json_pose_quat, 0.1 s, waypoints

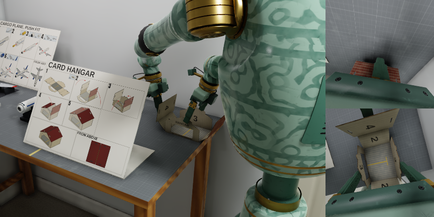R 412 101 900, 25 22 -94, 66 -75 0, 110. L 526 199 870, -21 -18 -96, 65 -76 0, 0. Base. Camera -691 570 1460, 87 -27 -41, -28 -96 3
{"right": {"position": [0.412, 0.101, 0.900], "rotation": [0.060, -0.922, -0.348, -0.161], "gripper": 0.110}, "left": {"position": [0.526, 0.199, 0.870], "rotation": [0.048, 0.929, 0.345, -0.128], "gripper": 0.000}, "base": [0.000, 0.000, 0.000]}

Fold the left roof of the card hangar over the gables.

{"right": {"position": [0.411, 0.101, 0.900], "rotation": [0.060, -0.922, -0.347, -0.161]}, "left": {"position": [0.527, 0.199, 0.869], "rotation": [0.047, 0.929, 0.345, -0.126]}, "base": [-0.001, 0.000, 0.000]}
